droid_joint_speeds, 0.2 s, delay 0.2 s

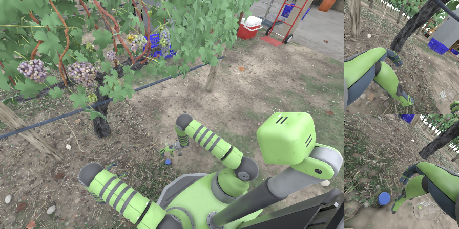R joints -20 85 -34 105 -44 -51 11, 547 -110 118, 4 3 -100, 64 77 4, 74, tips 15 -4 144, 23 85 144, 6 85 144. L joints 20 70 -24 103 122 69 -109, 600 291 228, 26 -81 -53, -95 -31 0, 103, tips 15 18 143, 23 -99 143, 6 -100 144. Torso joints 27. Camera 29 299 1438, 51 -40 -76, -56 -83 6

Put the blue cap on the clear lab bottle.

[0.01, 0.00, 0.01, -0.02, -0.06, 0.01, 0.01, 0.37, 0.000, 0.000, 0.000, 0.000, 0.000, 0.000, 0.000, 0.000, 0.000, 0.00, 0.00, 0.00, 0.00, 0.00, 0.00, 0.00, 0.13, 0.000, 0.000, 0.000, 0.000, 0.000, 0.000, 0.000, 0.000, 0.000, 0.000]
